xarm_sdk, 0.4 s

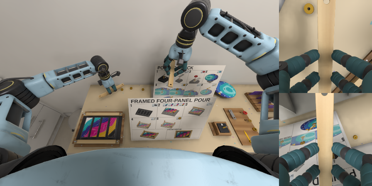R 458 -159 320, 0 0 -100, 26 96 0, 14, tips 19 -15 130, 19 15 131, -19 15 131, -19 -15 131. L 485 195 115, 0 -1 -100, -82 -57 0, 14, tips 18 15 130, 19 -15 130, -19 -15 130, -19 15 131. Base. Head 0 57. Camera 124 1 645, 54 0 -84, 0 -100 0
right.set_servo_cartesian([458.4, -158.9, 320.4, 179.9, 0.0, 164.8])
right.set_gripper_position(106)
right.move_thumb(18.5, -15.2, 130.4)
right.move_index(18.6, 15.0, 130.7)
right.move_middle(-18.6, 15.1, 130.6)
right.move_ring(-18.6, -15.1, 130.5)
left.set_servo_cartesian([485.4, 194.7, 114.9, -180.0, -0.4, -55.1])
left.set_gripper_position(107)
left.move_thumb(18.4, 15.0, 130.0)
left.move_index(18.6, -15.2, 130.2)
left.move_middle(-18.6, -15.4, 130.2)
left.move_ring(-18.6, 14.8, 130.6)
base.move(0.0, 0.0, 0.0)
head.move(0.1, 57.3)

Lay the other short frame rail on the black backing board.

right.set_servo_cartesian([458.4, -159.1, 320.5, 179.9, 0.0, 164.8])
right.set_gripper_position(0)
right.move_thumb(18.5, -1.4, 124.5)
right.move_index(18.6, -7.9, 119.0)
right.move_middle(-18.6, -5.9, 120.5)
right.move_ring(-18.6, 5.9, 120.5)
left.set_servo_cartesian([481.4, 200.8, 121.3, -180.4, -0.1, -49.6])
left.set_gripper_position(2)
left.move_thumb(18.4, 1.0, 124.3)
left.move_index(18.6, 6.1, 119.7)
left.move_middle(-18.6, 6.3, 119.2)
left.move_ring(-18.6, -6.8, 119.7)
base.move(0.1, 0.0, 0.0)
head.move(0.2, 57.3)
